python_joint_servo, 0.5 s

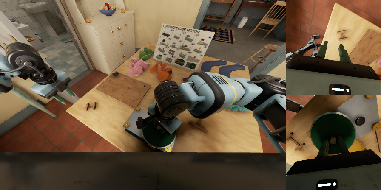R joints 102 26 -85 131 81 -97 -27, 319 -70 128, 1 0 -100, 76 65 0, 31. L joints 117 69 -92 114 -89 90 -65, 442 356 170, 1 0 -100, 94 -34 0, 37. Torso joints 433. Base. Head 0 52. Camera 175 0 536, 62 0 -79, 0 -100 0
right.servo_j([1.773, 0.462, -1.481, 2.286, 1.418, -1.694, -0.470])
right.gripper.move(0.031)
left.servo_j([2.046, 1.206, -1.609, 1.994, -1.551, 1.578, -1.132])
left.gripper.move(0.037)
torso.move(0.433)
base.move(0.000, 0.000, 0.000)
head.move(0.002, 0.907)

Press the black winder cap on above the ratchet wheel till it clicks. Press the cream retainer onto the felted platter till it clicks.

right.servo_j([1.836, 0.629, -1.372, 2.317, 1.552, -1.737, -0.603])
left.servo_j([2.046, 1.205, -1.609, 1.995, -1.551, 1.578, -1.131])
